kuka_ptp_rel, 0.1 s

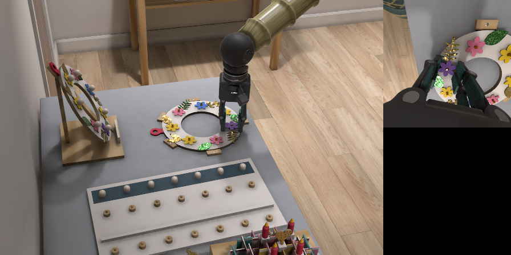R joints 134 62 38 119 101 72 -46, 625 -372 31, 0 -1 -100, 100 4 0, 34. Torso joints 501. Camera 617 842 961, 8 -78 -62, -99 -11 1

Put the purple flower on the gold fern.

PTP_REL {A1 0.02, A2 0.02, A3 0.01, A4 -0.03, A5 0.02, A6 0.03, A7 -0.05}
GRIP(29.7)
